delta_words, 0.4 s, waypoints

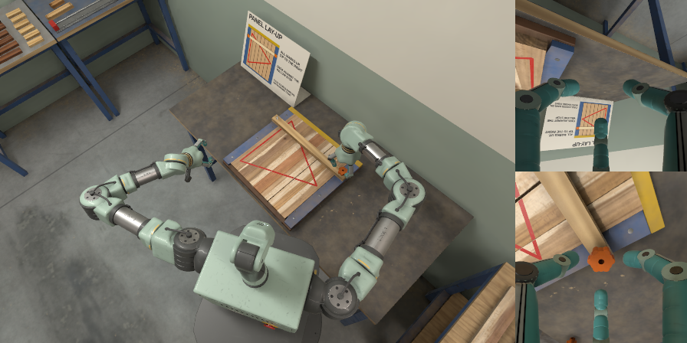R 262 1192 647, 2 100 1, 95 -1 -32, 58, tips 0 -37 146, 32 19 146, -31 18 146. L -325 1176 730, 22 73 64, -94 34 -7, 58, tips 0 37 146, 32 -18 146, -31 -18 146. Base. Camera 2163, -7 88 47, 100 8 0

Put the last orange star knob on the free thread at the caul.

R right 0 open 1t500500500i500500500m500500500 L right 0 tipaway 0 open 1t500500500i500500501m500500500 B498501481
